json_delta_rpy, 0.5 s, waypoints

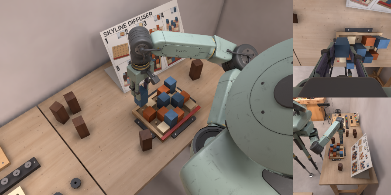R 582 -4 1031, 1 1 -100, 8 -100 -1, 39. Base. Camera 134 318 1749, 46 -36 -81, -62 -79 0

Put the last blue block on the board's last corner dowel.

{"arm": {"position": {"x": -4.5, "y": -3.7, "z": -11.7}, "rotation": {"roll": -0.2, "pitch": 0.5, "yaw": -0.3}, "grip": 0.25}}
